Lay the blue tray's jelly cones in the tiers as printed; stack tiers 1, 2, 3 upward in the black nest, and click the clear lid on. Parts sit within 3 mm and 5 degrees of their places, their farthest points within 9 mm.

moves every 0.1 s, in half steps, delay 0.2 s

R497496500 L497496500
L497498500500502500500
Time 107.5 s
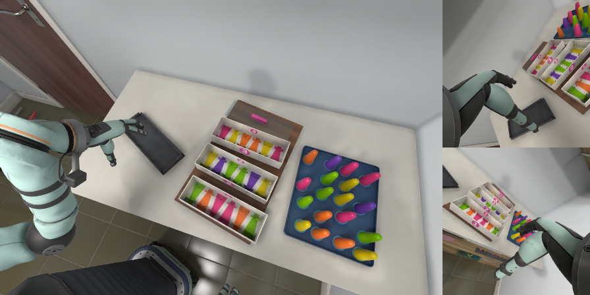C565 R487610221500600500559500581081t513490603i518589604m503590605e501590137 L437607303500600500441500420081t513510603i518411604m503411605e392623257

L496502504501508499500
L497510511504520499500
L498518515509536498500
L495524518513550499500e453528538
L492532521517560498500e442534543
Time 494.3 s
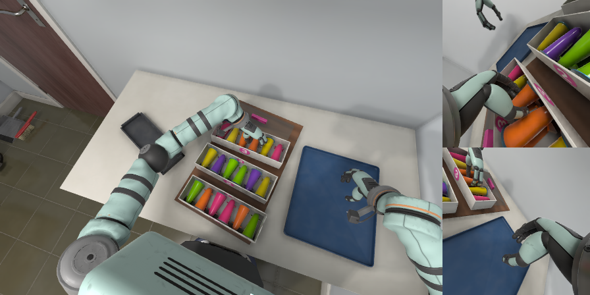C565 R580648284500600500511500599038t512515605i517565605m503565605e609636202 L522678337511599492409513540032t511485604i517440605m503441605e438643309

Lt500498500
Lt499500500
Lt499502500
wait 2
L497494499
L497490499
L496478500
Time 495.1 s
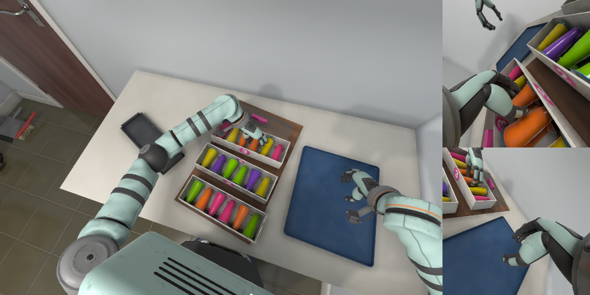C565 R580648284500600500511500599038t512515605i517565605m503565605e609636202 L522678337511599492409513540031t511483604i518439606m503439605e438643310

L495464498
L494446501
L494434501
L496440500
L497454499
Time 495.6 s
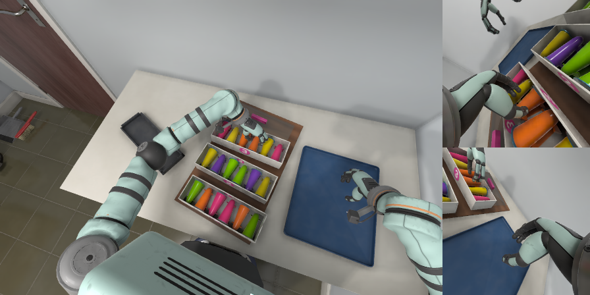C565 R580648284500600500511500599038t512515605i517565605m503565605e609636202 L521669337511599492409513540031t511483604i518439606m503439605e437638311

L497472499
L497484499
hold
hold
L497498497
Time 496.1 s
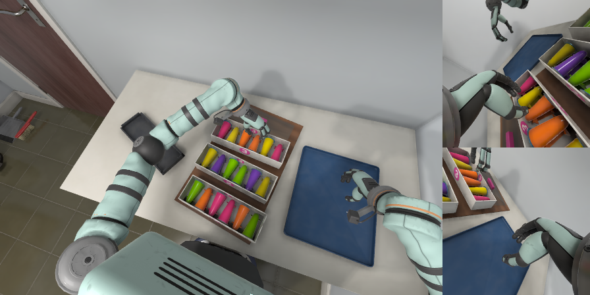C565 R580648284500600500511500599038t512515605i517565605m503565605e609636202 L521660337511599492409513540031t511483604i518439606m503439605e437634312

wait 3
Lt500502501i500497500m501500501
Lt500513502i500485500m500492501
Lt500528498i500467494m500479499
Lt502540489i500460488m500464493
Lt501535485i500466485m500461487
Lt500522488
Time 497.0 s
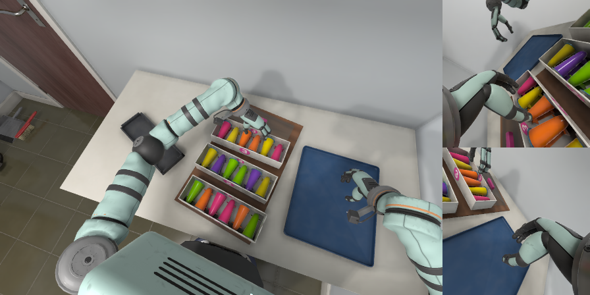C565 R580648284500600500511500599038t512515605i517565605m503565605e609636202 L521661337511599492409513540080t511508604i518410602m503419604e437634312

Lt501510491i500491493
Lm500493495
Lt501502497
Rt500498500i500503500
Rt500488501i500515499m500508500 Lt500501499
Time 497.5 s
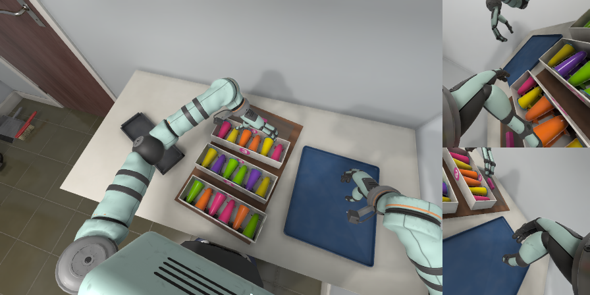C565 R580648284500600500511500599038t512515605i517565605m503565605e609636202 L521661337511599492409513540081t513530590i518390589m503390591e437634312

Rt500471497i500531494m500524498
Rt499463490i500537488m500534493
Rt499467485i500531485m500537486
Rt499479487
Rt501490492
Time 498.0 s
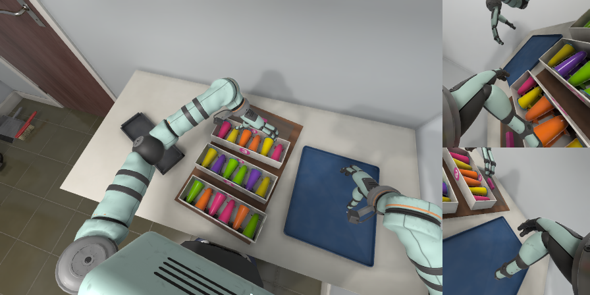C565 R580648284500600500511500599081t512479598i518602596m503597599e609636202 L521661337511599492409513540081t513531589i518390589m503389591e437634312

Rt501496496m501505497
hold
Rt501505504i500495505m500494505 L497496499500498500500t500495505i500506505m500505505
R498496496500502500500t500510508i500489509m500488509 L497496499500494500500t500490509i500511509m500511509
R498496496500504500500t500507506i500499500m500499500 L497498497500488500500t500492508i500502502m500501501
R497496499500506500500t500504502i500497501m500499500 L497498497501480502500t500497502i499501501m500500499
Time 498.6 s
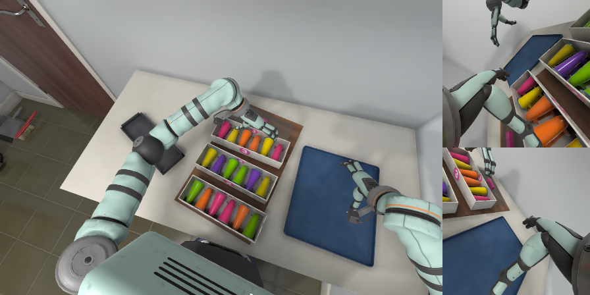C565 R580648284500600500511500599081t513471592i518608592m503608594e609636202 L521660337511599492409513539081t512529591i518393592m503392593e436635313

R497496499500506500500t500498498i500495503m500496502 L497496497499472503500t500502498i500503502m500504503
R497496499500508500500t500499499i500497503m500496504 L499496498499466503500t500501499m500505504
R497496499500510500500t500501501i500497503m500496504 L499498498499464503500t500498501i500505504m500505504
R497496497502510499500t500503502i500497502m500497502 L497496497499464503500t500497502i500503502m500504502
R497496497502510499500t500503502 L497496497500464504500t500497502
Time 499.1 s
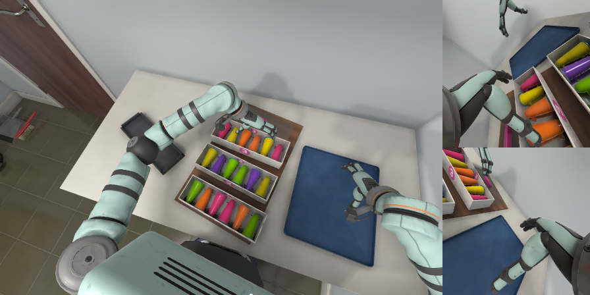C565 R580647284499600500518501598081t513476595i518601597m503601599e610633202 L521661337510599495402511515081t513524595i518399597m503398598e430635313

R499496498500510500500t500503502i500499501 L499496498500462504500t500497502
R499496498500510500500i500497501m500498501 L499496498499462503500t500499500i500503501
R497498499500510500500t500499500i501500500m500500501 L497496497499464503500t500496501i500505502m500503501
R497498499500510500500t500501500i500499501 L497498497500464504500t500499500i500500501m501500500
R497496499500510500500t501500500i500501500m500501500 L499498498500462504500t500498501i500500501m500501500
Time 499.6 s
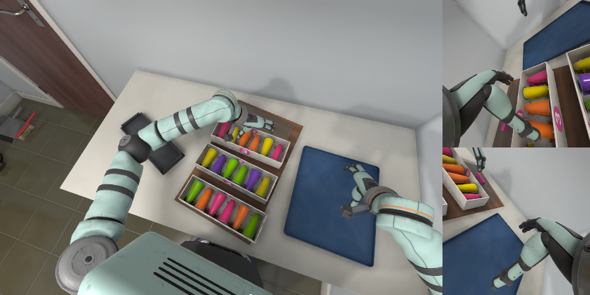C565 R580648284500600500527500596081t513480598i517597599m503598600e610631202 L521661337508600497402507480081t513520598i518403599m503401600e426633314

R498496496500510500500t500501500m500500499 L499496498501462502500t500501500i500498499m500499500
R498496496500510500500e500498509 L497496499501464502500i500499499m500499500
R497496499500510500500 L497496499499464503500
R497496499499510498500 L499496498500462504500
R497496499501512497500 L498496496500462504500
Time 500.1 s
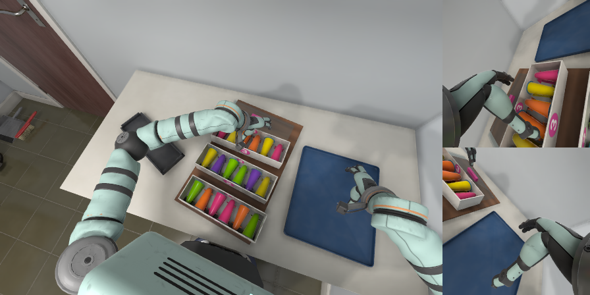C565 R580648284499600500536500593081t513481598i518598599m503598600e610628204 L521661337505600499415504447081t513519598i518402599m503402600e426630315

R497496499502512499500 L498496496499464503500
R499496498500510500500 L497496499499464503500
R498496496500508500500 L497496499500466504500
R497496497500508500500 L499496498500470504500
R497496499500506500500 L499496498501478502500
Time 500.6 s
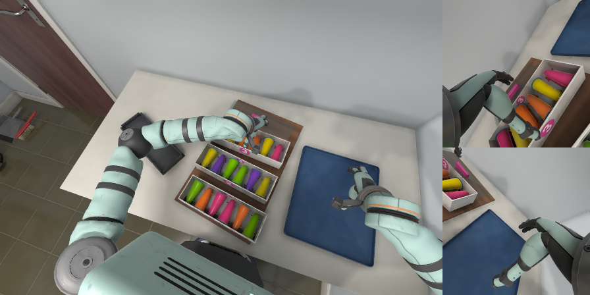C565 R580647284500600500546500589081t513481598i518598599m503598600e611625205 L521660337502600500439501421081t512519598i518402599m504402600e432626315

L497498499500488500500
L497498497500494500500
hold
hold
hold
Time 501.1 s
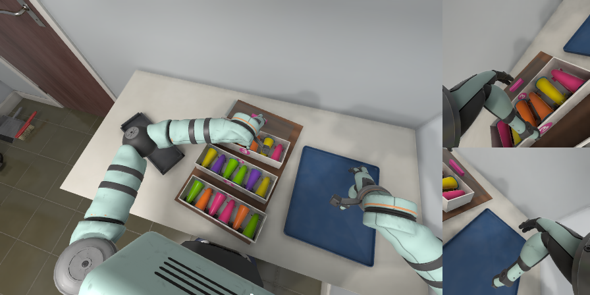C565 R580647284500600500549500587081t513481598i518598599m503598600e611624205 L521661337500600500451500413081t513519598i518402599m504402600e434624315

B497503500
R497498499500502500500 B489512500
B478524500
B470533500
B467535500
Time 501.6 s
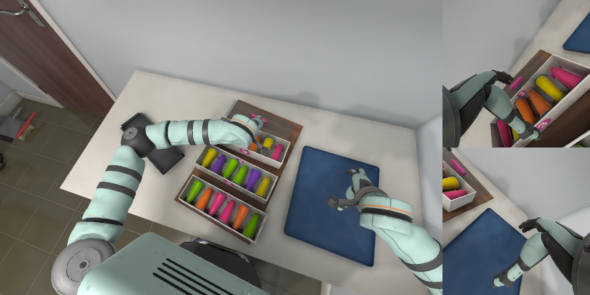C565 R575649282499600500549501587081t513481598i518598599m503598600e604624203 L516661335499600500451499413081t513519598i518402599m504402600e427624312

B470532500
R507502501 B478524500
B489512500
L511504506
hold
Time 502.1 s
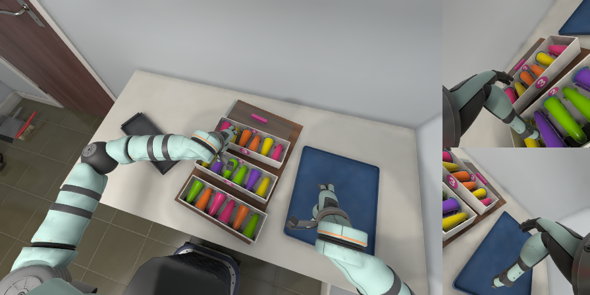C565 R554647272501600500550500587081t513481598i518598599m503598600e586625195 L495660326501600500451501413081t512519598i518402599m504402600e410624304

hold
hold
hold
hold
hold
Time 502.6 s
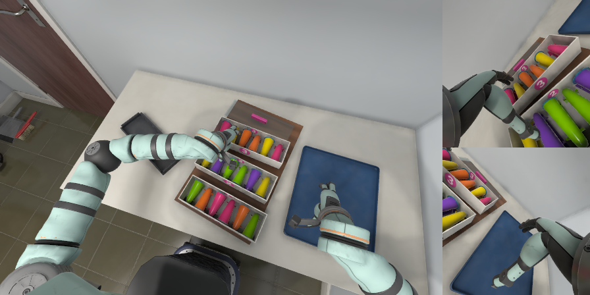C565 R555647273500600500549500587081t513481598i518598599m503598600e587624194 L496660326500600500451500413081t512519598i518402599m504402600e410624304

hold
hold
R497496497
R497498497 L495498498
Re497506503 Le502500495
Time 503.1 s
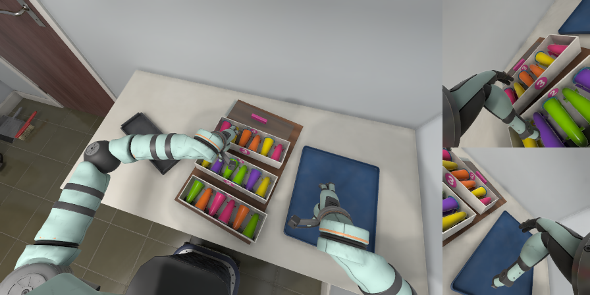C565 R556648273500600500549500587081t513481598i518598599m503598600e587624194 L497661326500600500451500413081t512519598i518402599m504402600e410624304

Re495504503 Le502494490
Re493502499 L499498498e503490488
R497500497e492502497 Le502488486
Re490502498 L497500499e503486483
Re487500495 Le502484481
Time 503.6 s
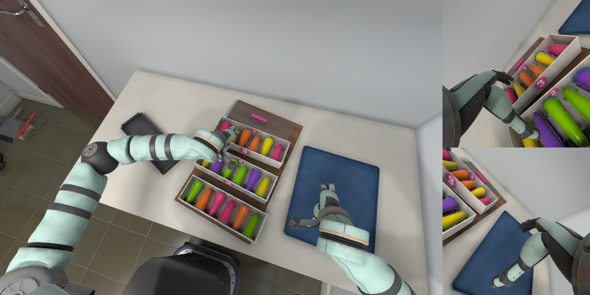C565 R556648273500600500549500587081t513481598i518598599m503598600e585624193 L497661326500600500451500413081t512519598i518402599m504402600e410622302

Re486500493 Le503480479
Re483498492 Le503478479
Re483496492 Le505480478
Re483494492 Le505480478
Re482494491 Le505478478
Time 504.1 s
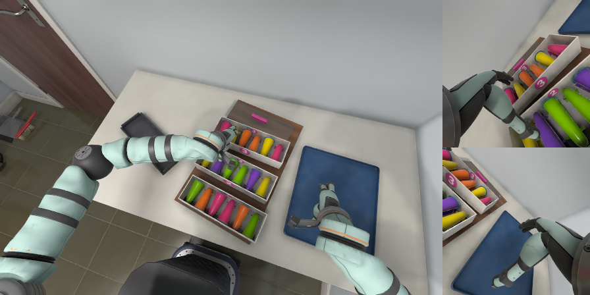C565 R555648273500600500549500587081t513481598i518598599m503598600e582622191 L497661326500600500451500413081t512519598i518402599m504402600e410616296

Re482492491 Le508476479
R497496499e482490491 L496498497e508476479
Re485490492 L496496497e509478481
Re488490493 Le508482483
Re491492495 L499496498e507488488
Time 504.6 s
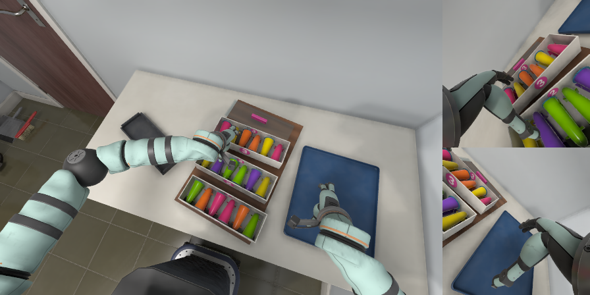C565 R556648273500600500549500587081t513481598i518598599m503598600e578619187 L496661326500600500451500413081t512519598i518402599m504402600e412609290

R499494498e494494496 Le505490491
Re495496498
R497494499 L497494499
hold
hold
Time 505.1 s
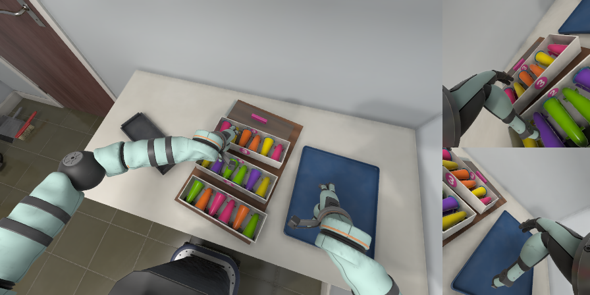C565 R556648273500600500549500587081t513481598i518598599m503598600e576617186 L497661326500600500451500413081t512519598i518402599m504402600e413606288

hold
hold
R488498497 L490496489
R473504495 L481498478
R451512490 L466500461
R430522487 L452502445
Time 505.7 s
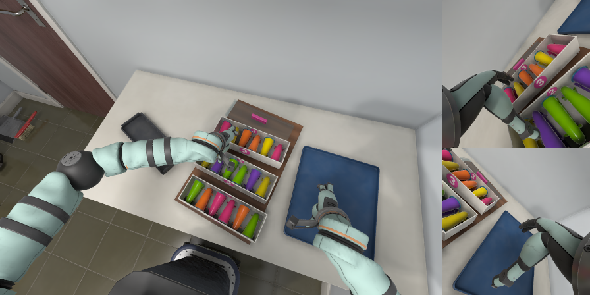C565 R553649273500600500549500587081t513481598i518598599m503598600e575618187 L495661324500600500451500413081t512519598i518402599m504402600e410607289

R413528483 L441504430
R402532484 L434506420
R399534483 L432506417e437510497
R398534481 L432506417e442508494
R408532483 L438506425e450510492
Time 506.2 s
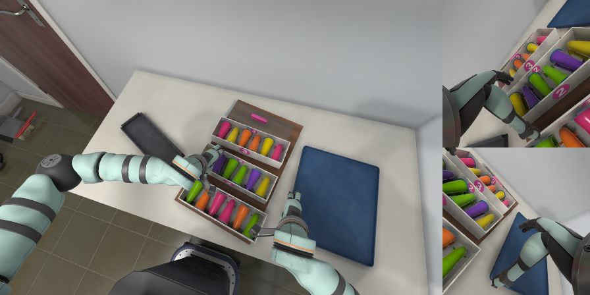C565 R530658269500600500550500587081t513481598i518598599m503598600e567630193 L480663305501600501451501413081t513519598i518402599m504402600e393611289

R421526486 L448506436
R444518489 L463504453
R465510492 L478500473
R484504494 L491500485
R495500498
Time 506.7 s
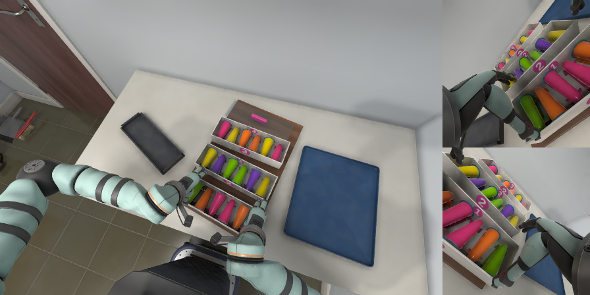C565 R511665266500600500550500587081t513481598i518598599m503598600e555642198 L468665291501600500451501413081t513519598i518402599m504402600e383614287

hold
L499496498
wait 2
R499502498 L499502498
R499508498 L499508498
R501516497 L499518498
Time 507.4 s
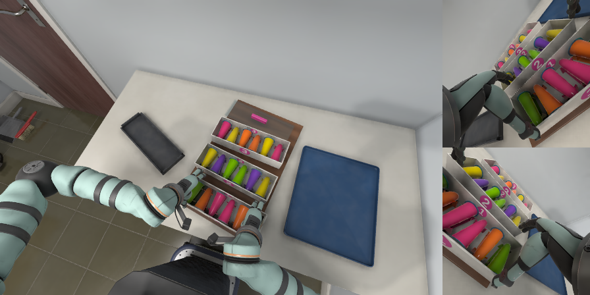C565 R511665266500600500549500587081t513481598i518598599m503598600e554642198 L467665290500600500451500413081t513519598i518402599m504402600e383614286

R501526497 L499526498
R499530498 L499530498
R499528498 L499530498
R499522498 L497522499
R499512498 L499512498
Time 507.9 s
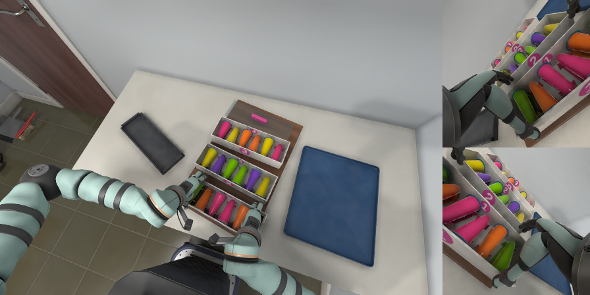C565 R511672265500600500550500587081t513481598i518598599m503598600e555642196 L467672290500600500451500413081t513519598i518402599m504402600e383618284

R499504498 L499504498
R499500498
hold
hold
R500496500 L500498500
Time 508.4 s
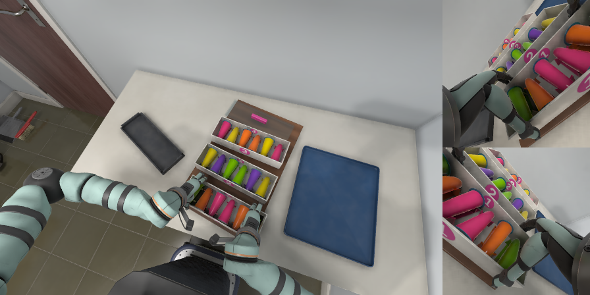C565 R511675265500600500549500587081t513481598i518598599m503598600e555642196 L467675290500600500451500413081t513519598i518402599m504402600e383619284

R501496502 L501498502
R501498502 L501496502
hold
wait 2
Lt494501500i500512505m500515505
Lt495492504i500514506
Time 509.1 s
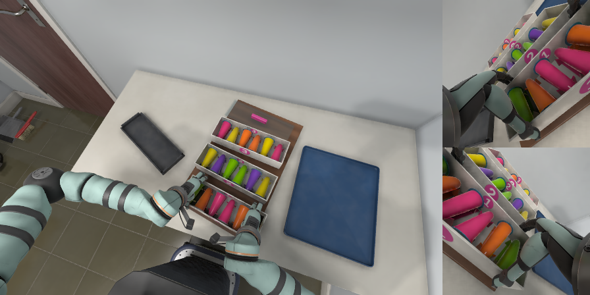C565 R511675266500600500549500587081t513481598i518598599m503598600e555642196 L468675291500600500451500413081t513519598i518402599m504402600e383619284

Lt497486506i500514505m500514504
Lt501483505i500507503m500503501
Lt502478506i500512503m500510501
Li500513503m500511501
Lt501482504i499515503m500512501
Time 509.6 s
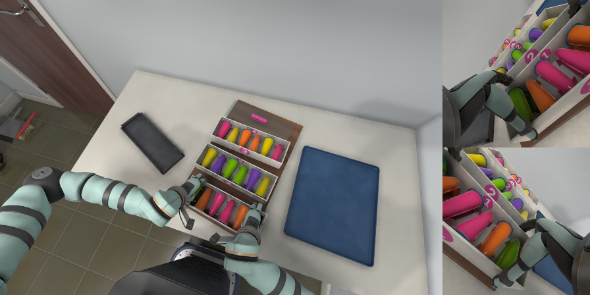C565 R511675266500600500549500587081t513481598i518598599m503598600e555642196 L467675290500600500451500413081t509516600i518410603m504411604e383619284

hold
Lm500512501
Lt500483504
L499500498500500500500
hold
Rt494498499i500492504m500491505
Rt494504503i500486506m500485505
Rt496512505i500485505m500485504
Rt500516506i500497502
Rt502525506i500490503m500491501
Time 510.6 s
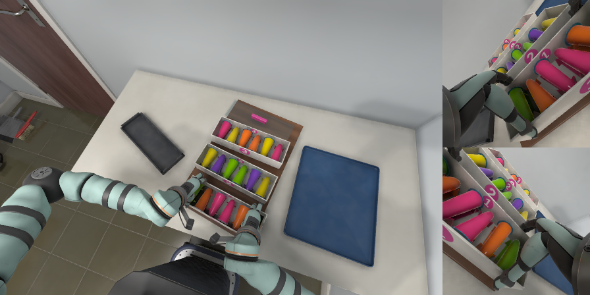C565 R511675266500600500550500587081t508481599i518590603m504589604e555642196 L467675290500600500451500413081t509516601i518411603m504411604e383619284

Rt503537507i500482504m500488502
Rt501536506i500479504
Rm500487501
Rt502536506
hold
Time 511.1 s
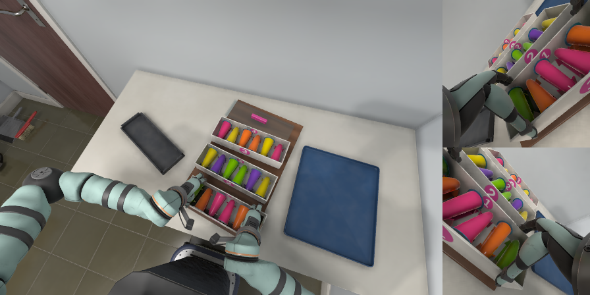C565 R511675266500600500550500587081t508484601i518590603m504589605e555642196 L467675290500600500451500413081t509516601i518410603m504411604e383619284

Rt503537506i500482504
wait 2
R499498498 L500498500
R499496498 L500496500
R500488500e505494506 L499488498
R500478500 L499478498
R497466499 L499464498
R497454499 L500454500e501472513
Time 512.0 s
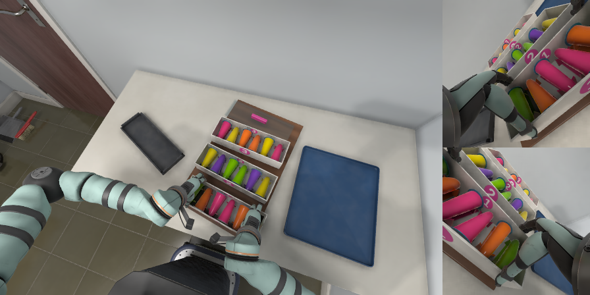C565 R511673266499600499549501587081t508485601i519591603m504590605e556641197 L467674291500600500451500413081t509515601i518411603m503411604e383618284

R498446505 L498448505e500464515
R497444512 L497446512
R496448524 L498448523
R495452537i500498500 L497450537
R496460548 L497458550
